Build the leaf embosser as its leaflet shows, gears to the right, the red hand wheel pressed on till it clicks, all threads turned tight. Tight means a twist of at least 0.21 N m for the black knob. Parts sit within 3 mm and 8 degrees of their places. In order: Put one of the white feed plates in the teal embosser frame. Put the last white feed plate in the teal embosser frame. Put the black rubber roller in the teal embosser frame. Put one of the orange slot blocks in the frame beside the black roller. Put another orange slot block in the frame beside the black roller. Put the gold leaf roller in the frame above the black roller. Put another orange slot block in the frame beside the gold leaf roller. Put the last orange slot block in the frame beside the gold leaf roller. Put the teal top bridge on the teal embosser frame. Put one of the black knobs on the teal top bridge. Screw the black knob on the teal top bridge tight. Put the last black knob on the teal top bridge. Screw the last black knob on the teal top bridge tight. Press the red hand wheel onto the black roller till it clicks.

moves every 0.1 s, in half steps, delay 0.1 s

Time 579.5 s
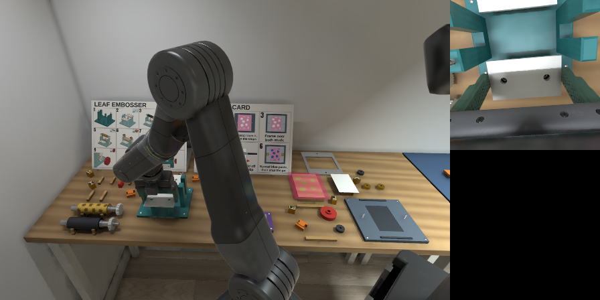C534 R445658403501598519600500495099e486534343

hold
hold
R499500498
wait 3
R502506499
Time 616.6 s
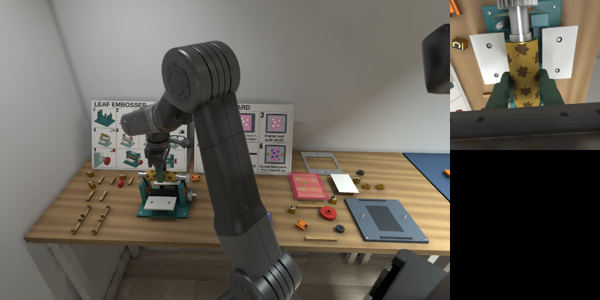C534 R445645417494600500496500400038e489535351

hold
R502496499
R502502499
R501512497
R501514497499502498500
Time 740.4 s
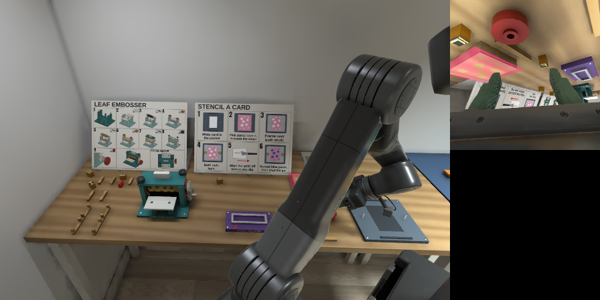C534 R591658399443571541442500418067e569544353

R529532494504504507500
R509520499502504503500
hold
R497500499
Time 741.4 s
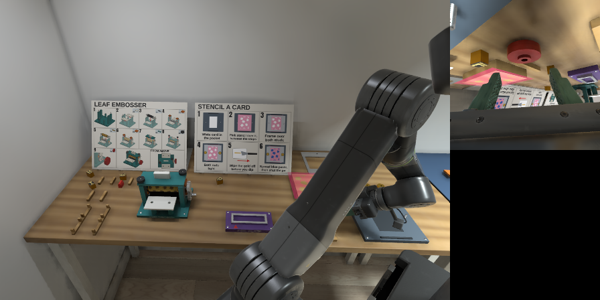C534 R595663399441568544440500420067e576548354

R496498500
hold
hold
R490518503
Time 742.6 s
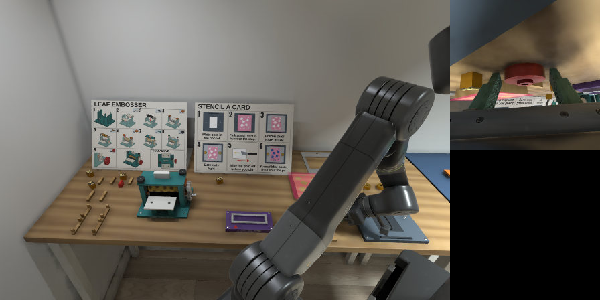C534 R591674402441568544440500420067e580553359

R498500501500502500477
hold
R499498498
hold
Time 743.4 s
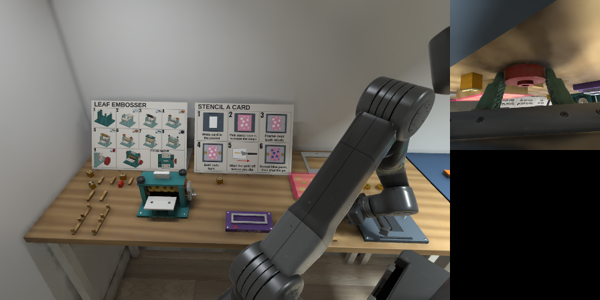C534 R592672401442569543440500420055e578551358

R497428490487498482500
R468436500481498476500
R438458513478498471500
R418480523478498471500
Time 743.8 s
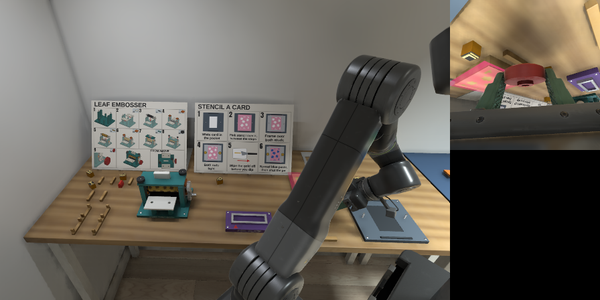C534 R586659401455583533441500419055e558539353

R410492528480498470500
R410496528480498470500
R409496526480498470500
R409496526480498470500
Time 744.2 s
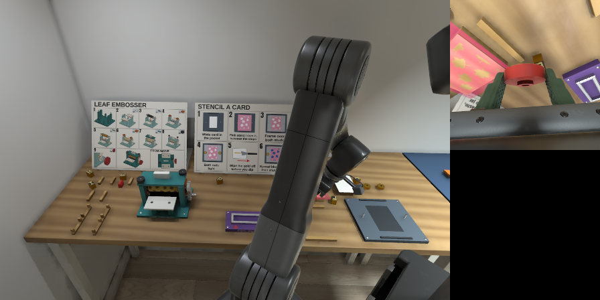C534 R566658407475595518442500418055e538532352

R409494526481498472500
R411494527481500472500
R411494527479500473500
R409494526481498472500
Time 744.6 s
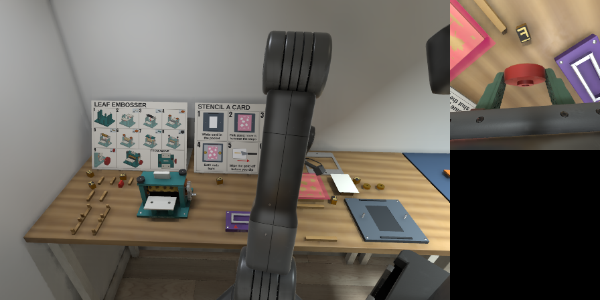C534 R547657413497600502443500418055e524531353

R410494525480498470500
R410494525480500470500
R411492527481500472500
R411492527481498472500
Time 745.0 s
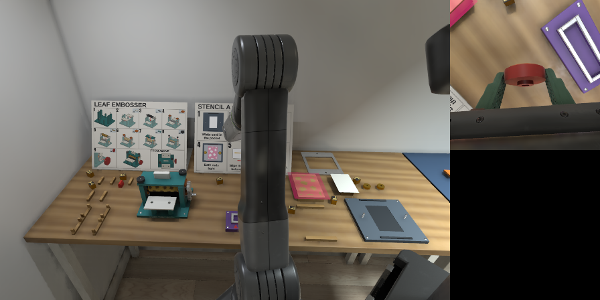C534 R529655419518598489444500417055e515533358

R411492527481498472500
R410492525481498472500
R412498524481500472500
R419510525480500470500
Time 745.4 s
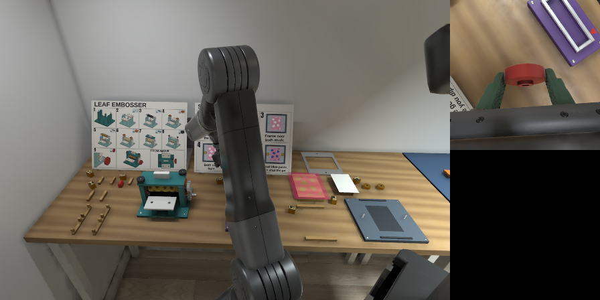C534 R507654426542587474445501416055e496543373

R443540517480498470500
R467564508482498473500
R488562500488498484500
R499548498
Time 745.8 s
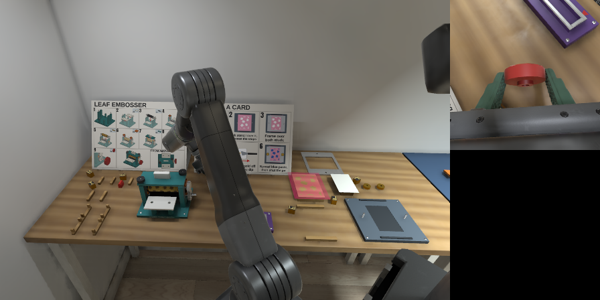C534 R498665429558573463447500415055e482558387

R502526496500500500500
hold
hold
hold
hold
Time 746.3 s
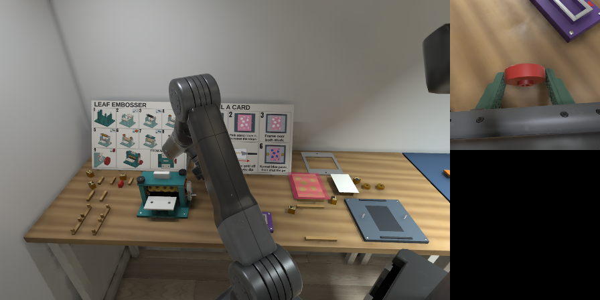C534 R498669428558573463447500415055e481560388

hold
R503498498
hold
hold
R501498497
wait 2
R501502497
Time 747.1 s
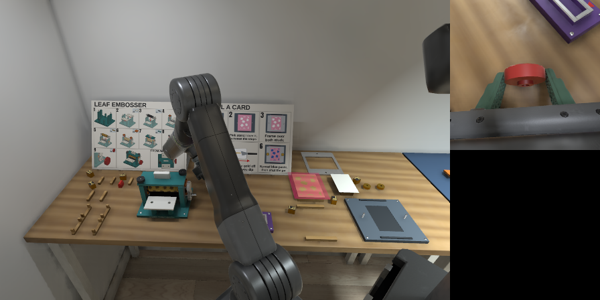C534 R498669428558573463447500415055e482560388

R501506497
R501508497
R502508499
hold
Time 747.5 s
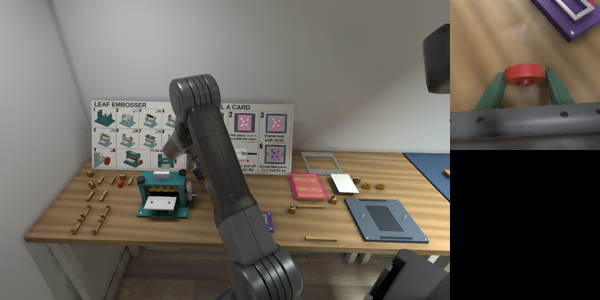C534 R499670428558573463447500415055e481561389

R499500498500500500513
hold
hold
hold
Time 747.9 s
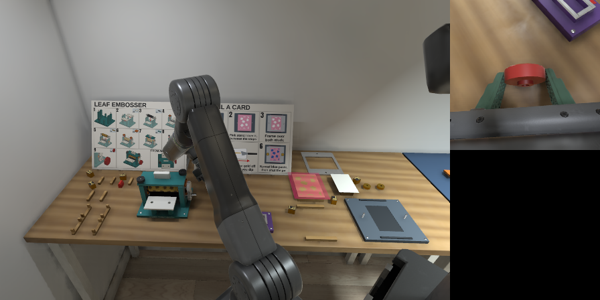C534 R498671428558573463447500415068e481561389

hold
hold
hold
hold
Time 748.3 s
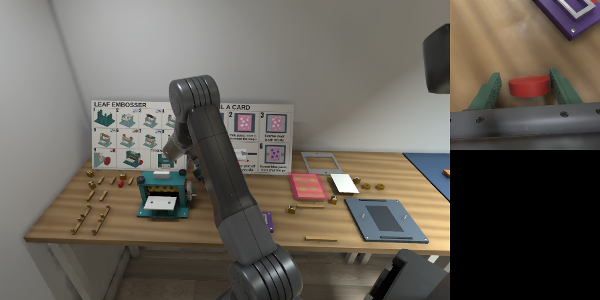C534 R498671428558573463447500415068e481561389

hold
R502500496510500513500
R504502495518500527500
R506500494521500532500
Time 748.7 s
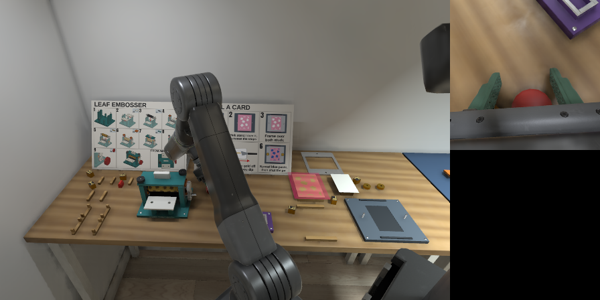C534 R499671428550581468447500415068e484556386

R505500497519500533500
R502500499519500533500
R500500500521500532500
R497498499521500532500
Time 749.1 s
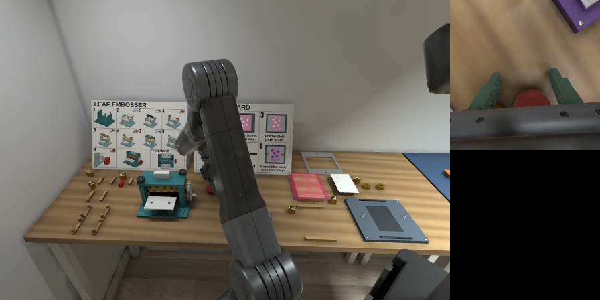C534 R499671428529594482447500415068e493547378

R497498499521500532500
R497498499519500533500
R499498498519500533500
R499498498521500532500
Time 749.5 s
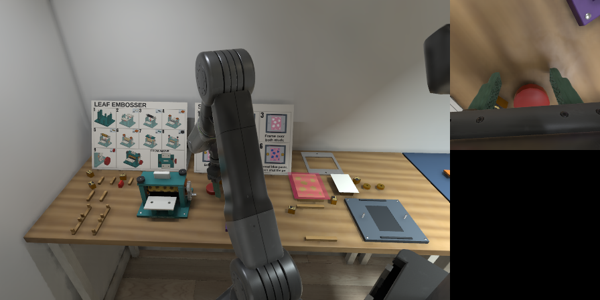C534 R499671428507600495447500415068e499542373

R498498501521500532500
R498498501519500533500
R497498499518500531500
R497498499517500529500
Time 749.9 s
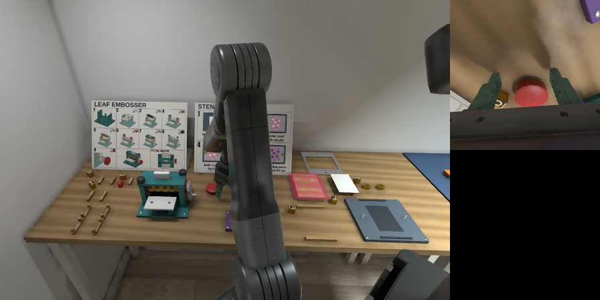C534 R498671429483598510447500415068e506539368

R499498498518500527500
R499498498512500516500
hold
hold
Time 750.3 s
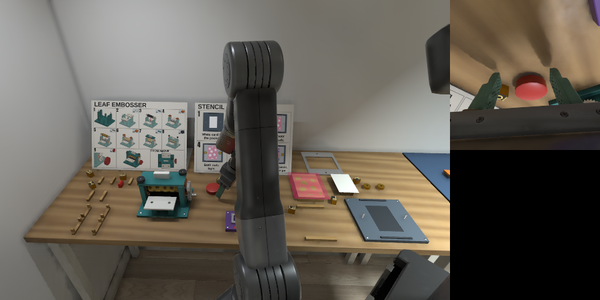C534 R498671429469593520447500415068e511537367

hold
R501482497501496502500
R499466498502490503500
R496464498504482507500
R495472499504472511500
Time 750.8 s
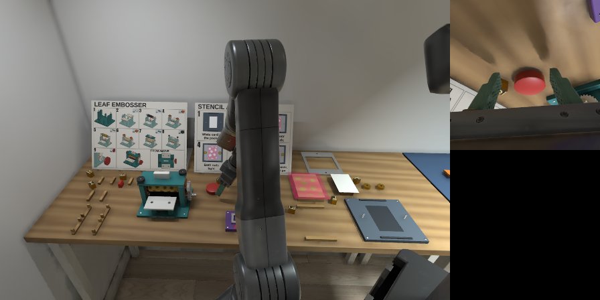C534 R498667429466592520451500413068e513536364

R494476501504468511500
R493480504504468511500
R491484508503470512500
R490488511503470512500
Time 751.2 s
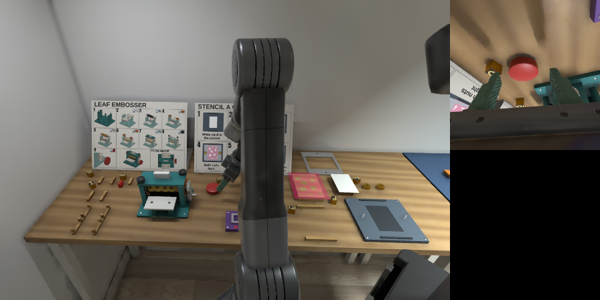C534 R497662429455588514470500404068e515536364

R489492513503468512500
R488492512501468513500
R488492512499468514500
R489490513499468514500
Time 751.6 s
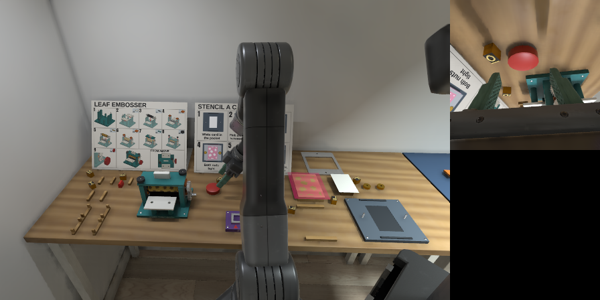C534 R494660432445583503494500400068e517539371

R488492512498470513500
R489496509498470513500
R493504504498468513500
R496514500498468513500
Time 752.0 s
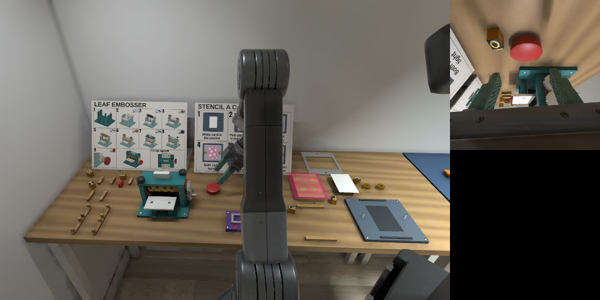C534 R492659435437577486521500402068e518546382

R497516495497470511500
R499514491497474511500
R500508493497484506500
hold
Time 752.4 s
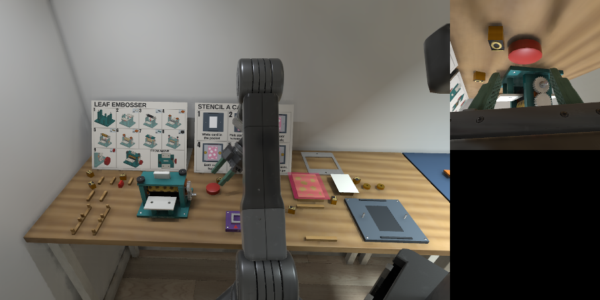C534 R492662435436571471541500409068e518551390

hold
hold
hold
R492518495
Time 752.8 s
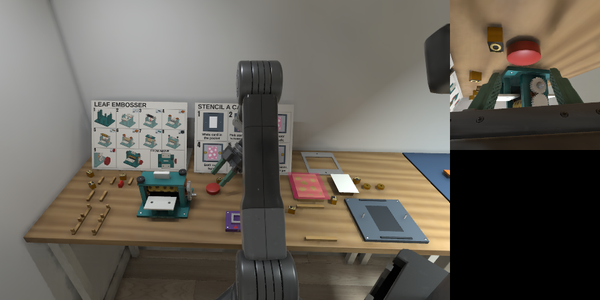C534 R492663435436571470542500409068e518552390

R485536490
R482540490
R486536492
R489530493
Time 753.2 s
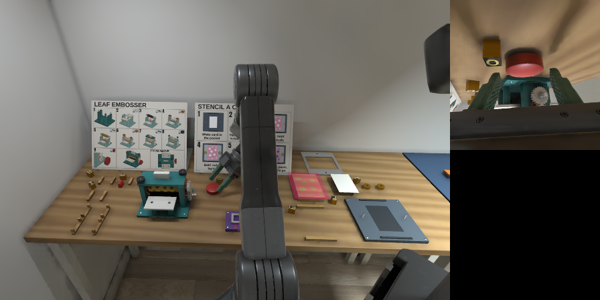C534 R488671433436571470542500409068e517555394

R491522493
R495510496
R498502497
hold
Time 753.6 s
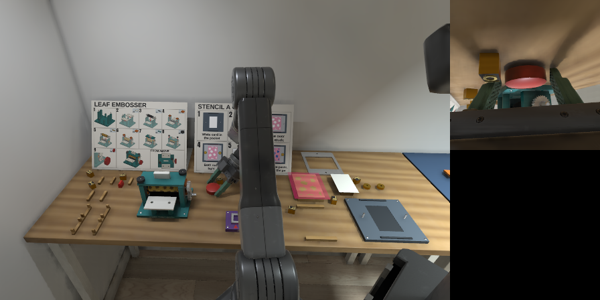C534 R487674433436571470542500409068e516557395

hold
R501498497500500500477
hold
hold
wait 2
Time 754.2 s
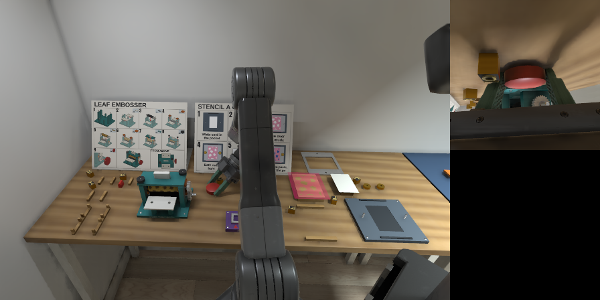C534 R487674433436571470542500409055e516557395

hold
R501474497
R501450497502496499500
R502452496507484491500
R504466495508472486500
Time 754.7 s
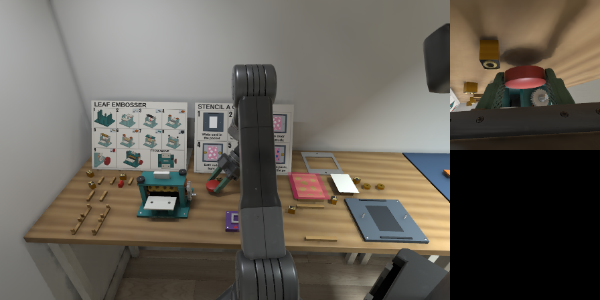C534 R488668432438572469545500411054e515552390

R504472495510468485500
R507472496511468484500
R507472496512468486500
R505472497512466486500
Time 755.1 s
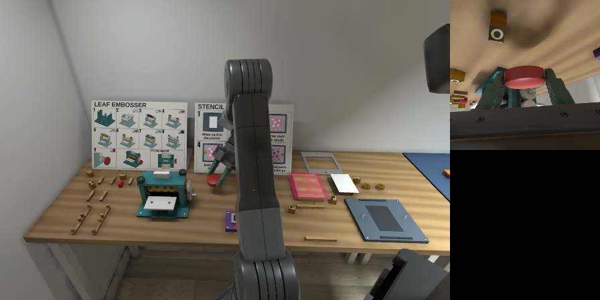C534 R489662432453580463562500422054e511550387

R505472497515466486500
R504472495515468486500
R505472492516468488500
R505472488515468491500
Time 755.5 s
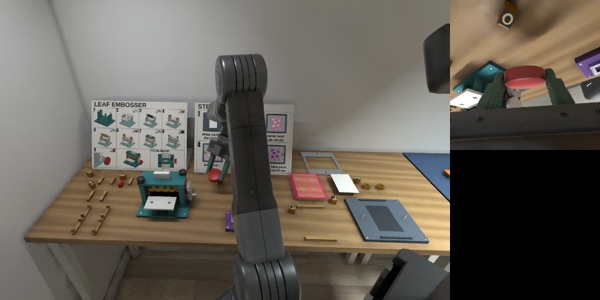C534 R490656432474589463582500443054e506545379

R504474486515468491500
R504478484518468492500
R501482478518468492500
R502484476519468493500
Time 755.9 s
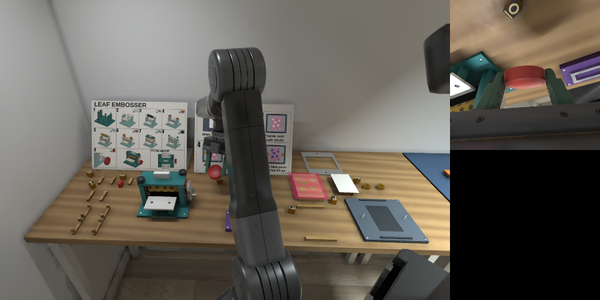C534 R491651429488595470594500465054e504540370

R501490474519468496500
R501492474519468496500
R499494475520468498500
R498496473520468498500
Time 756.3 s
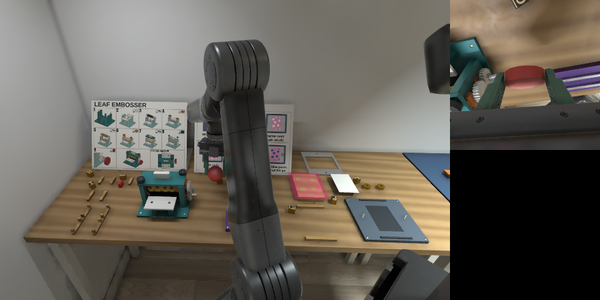C534 R491649424497598480599500486054e504536362

R500498472519468500500
R498500473520468502500
R496500474520468502500
R495500473518468503500
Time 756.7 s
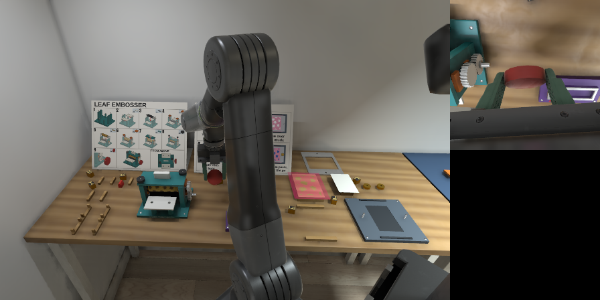C534 R490649418500600497599500514054e506531349

R495500473519468505500
R495502475517468506500
R494504478517468506500
R491504485517468509500
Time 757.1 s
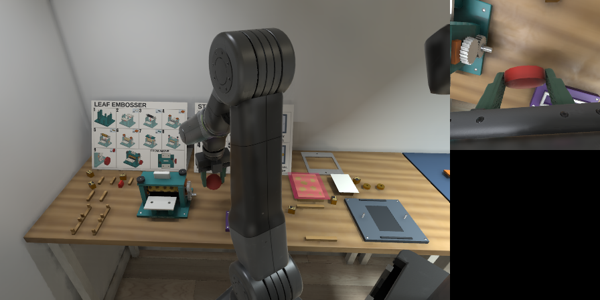C534 R489649413496600509593500536054e508529342

R491504501518468510500
R493504516516468511500
R493504527516468511500
R492502530516468511500
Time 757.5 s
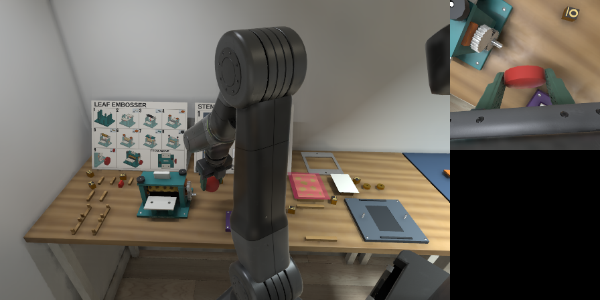C534 R487650414484597521580501560054e511528339

R493502527514468512500
R490502522513468513500
R488506512512468516500
R486512499512466516500
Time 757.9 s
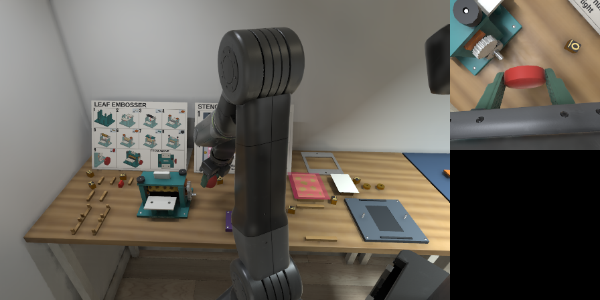C534 R485651420469592525563500578054e511529343

R487516489510466517500
R490518483509468515500
R491522485507468517500
R491524489508466518500
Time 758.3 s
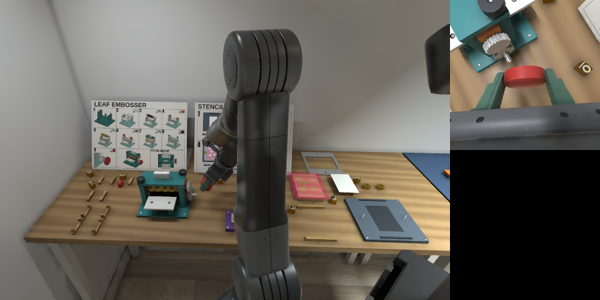C534 R483655418452585522542500591054e513531350

R494524494507466519500
R496524493505466520500
R496526493504466519500
R494526494503470517500
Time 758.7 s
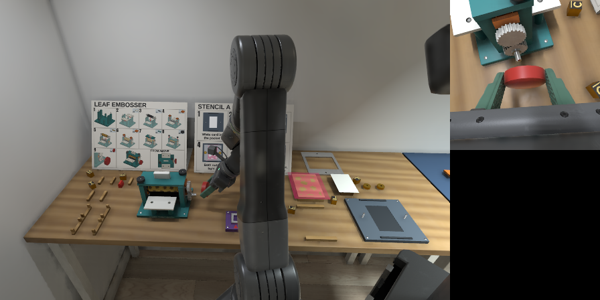C534 R481660416437577513520500598054e515534361

R484522496503480512500
R475518496501490506500
R482510497
hold
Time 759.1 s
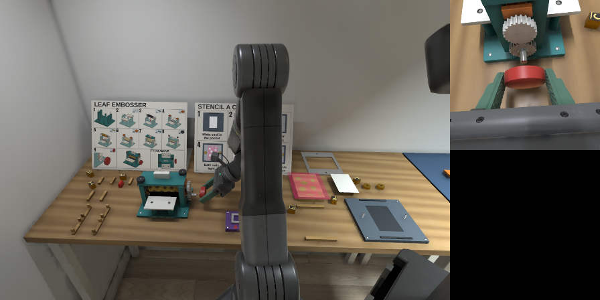C534 R478666416429571503504500600054e515540372

hold
R492498498
R483500499
R481500500
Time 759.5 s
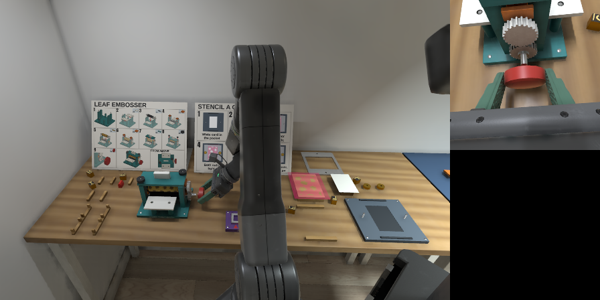C534 R476666416429571503504500600054e514540373

R486498499
R485498497
R483498499
R484500500
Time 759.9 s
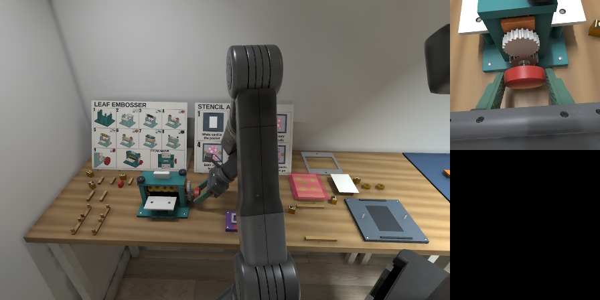C534 R473666416429571503504500600054e512540372

R487502498
R489502497
hold
R495502499
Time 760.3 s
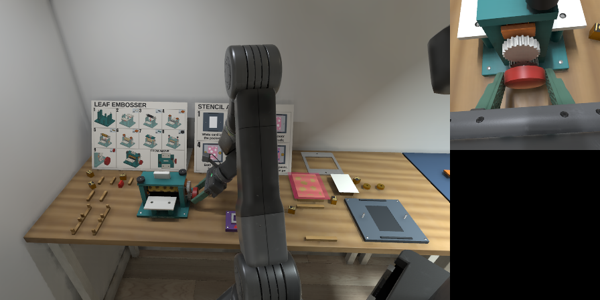C534 R472666416430571503505500600054e512540372

R499500498
R503500498
R507498496
R507498496
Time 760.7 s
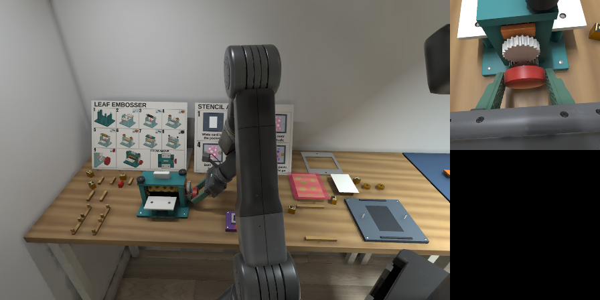C534 R472666416429571503505500600054e512540372

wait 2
R502498496
R501500497500500500516
R501500497
hold
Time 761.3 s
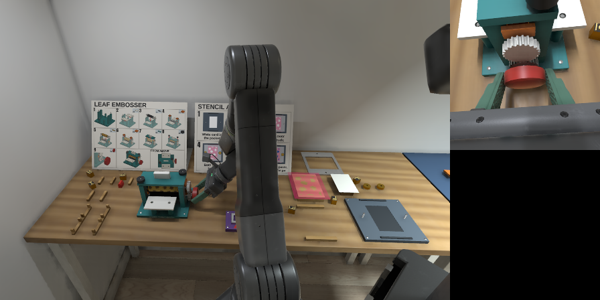C534 R472666416429571504505500600054e512540372

R501500497
hold
hold
R503496498
R517480497
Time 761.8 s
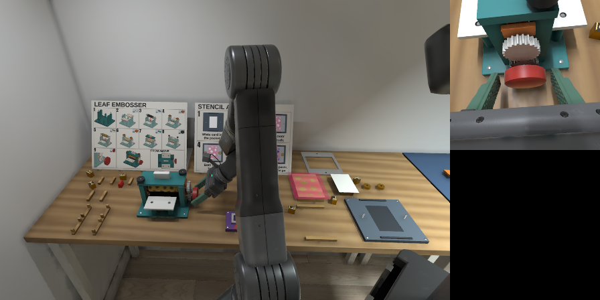C534 R472666416429571503505500600070e512540372

R535462496
R546448491
R549440485
R543436479
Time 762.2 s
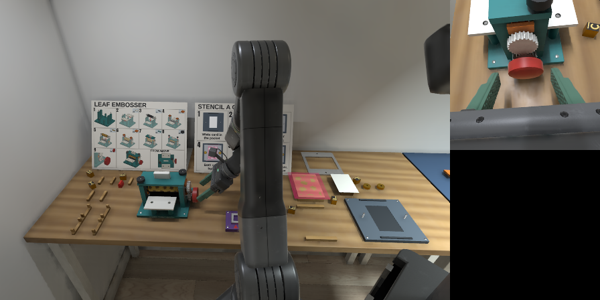C534 R480657415429571504505500600070e517535362

R537440476
R526456480
R515470486
R508486493
